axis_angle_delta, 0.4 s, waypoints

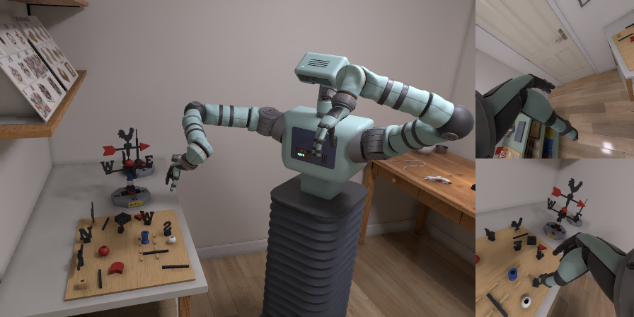R 483 -363 238, 37 -16 -92, -41 -91 0, 30, tips 13 10 105, 13 69 105, 5 36 63. L 421 200 502, 0 0 -100, -100 0 0, 81, tips 13 10 103, 18 -89 104, 3 -90 105. Base. Camera 1304 604 807, -74 -58 -34, -63 77 4

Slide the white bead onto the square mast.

right position: 1.7 2.5 -16.0; rotation: -0.45 -0.89 0.05 6.2; gripper: 3.0; index: 0.0 0.0 0.0; middle: 0.0 0.0 0.0
left position: 0.0 0.0 0.0; rotation: 0.97 -0.23 0.01 0.1
base: 0.0 0.0 0.0
